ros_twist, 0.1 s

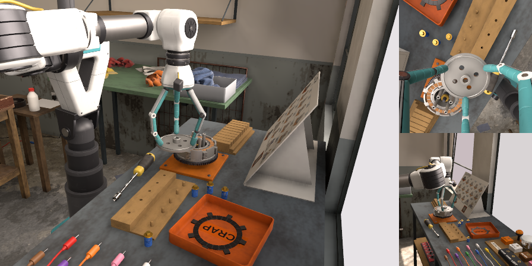R 477 -116 127, 0 0 -100, -100 1 0, 85, tips 0 -48 199, 42 24 199, -43 25 199. Base. Camera 848 -803 482, -37 84 -40, 91 42 4

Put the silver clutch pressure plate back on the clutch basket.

twist: {linear: {x: 0.028, y: 0.230, z: 0.000}, angular: {x: 0.00, y: 0.00, z: 0.00}}
gripper: {position: 0.070}
thumb: {thumb_x: 0.000, thumb_y: 0.000, thumb_z: 0.000}
index: {index_x: 0.000, index_y: 0.000, index_z: 0.000}
middle: {middle_x: 0.000, middle_y: 0.000, middle_z: 0.000}
cmd_vel: {linear: {x: 0.000, y: 0.000}, angular: {z: 0.00}}
